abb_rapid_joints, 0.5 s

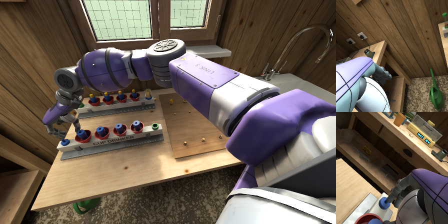R joints 117 20 -102 68 111 -45 -28, 605 21 102, 0 0 -100, 38 92 0, 33, tips 14 26 123, 24 74 125, 6 74 125, -10 40 66. L joints 127 89 -63 121 91 -92 32, 400 361 341, 0 0 -100, -100 0 0, 96, tips 15 12 123, 21 -106 124, 4 -106 125, -13 -107 122. Torso joints 430. Base. Head -44 44. Camera 147 -57 476, 52 -50 -70, -69 -72 0
T_ROB_R: MoveAbsJ [116.6,19.9,-102.2,68.5,111.4,-45.0,-27.7], vmax, fine, tool0;
T_ROB_R: g_MoveTo 33.1;
T_ROB_R: Set_thumb [14.3,26.2,123.4];
T_ROB_R: Set_index [23.8,74.5,125.1];
T_ROB_R: Set_middle [6.0,74.1,125.3];
T_ROB_R: Set_ring [-9.8,40.3,66.0];
T_ROB_L: MoveAbsJ [127.4,88.9,-62.6,121.0,90.6,-91.8,32.1], vmax, fine, tool0;
T_ROB_L: g_MoveTo 96.0;
T_ROB_L: Set_thumb [15.1,12.0,123.1];
T_ROB_L: Set_index [21.1,-105.7,124.2];
T_ROB_L: Set_middle [4.0,-106.2,125.3];
T_ROB_L: Set_ring [-12.5,-106.9,121.5];
Set_torso [429.7];
Set_base [0.0,0.0,0.0];
Set_head [-43.8,44.0];

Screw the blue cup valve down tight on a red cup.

T_ROB_R: MoveAbsJ [120.3,27.1,-105.8,80.1,110.3,-42.2,-23.3], vmax, fine, tool0;
T_ROB_R: g_MoveTo 41.0;
T_ROB_R: Set_thumb [15.2,18.9,124.2];
T_ROB_R: Set_index [23.8,75.4,125.2];
T_ROB_R: Set_ring [-9.8,40.6,65.5];
T_ROB_L: MoveAbsJ [127.3,88.9,-62.6,121.0,90.6,-91.7,32.1], vmax, fine, tool0;
